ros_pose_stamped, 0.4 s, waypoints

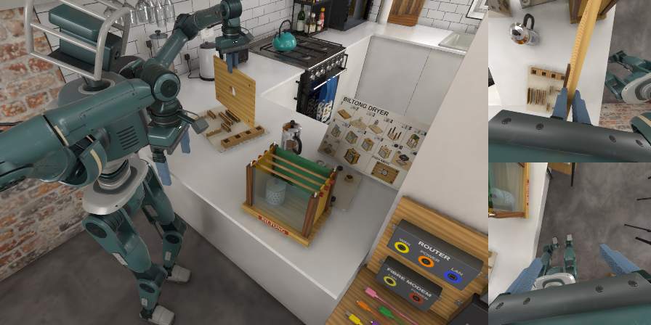R 358 -206 439, 0 0 -100, 0 -100 0, 110. L 356 348 449, 0 0 -100, -70 -72 1, 11. Base. Camera 636 -695 899, -17 74 -65, 98 22 0
right_pose: {position: {x: 0.3578, y: -0.2061, z: 0.4389}, orientation: {x: 1.000, y: 0.000, z: 0.000, w: 0.000}}
right_gripper: {position: 0.1100}
left_pose: {position: {x: 0.3563, y: 0.3480, z: 0.4494}, orientation: {x: 0.926, y: -0.377, z: -0.001, w: 0.003}}
left_gripper: {position: 0.0108}
base: {forward: 0.0000, left: 0.0000, turn_left: 0.000}

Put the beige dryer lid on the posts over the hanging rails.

right_pose: {position: {x: 0.3572, y: -0.2070, z: 0.4388}, orientation: {x: 1.000, y: 0.000, z: 0.000, w: 0.000}}
left_pose: {position: {x: 0.3452, y: 0.3180, z: 0.4668}, orientation: {x: 0.926, y: -0.377, z: 0.000, w: 0.002}}
left_gripper: {position: 0.0001}
base: {forward: 0.0000, left: 0.0001, turn_left: 0.000}
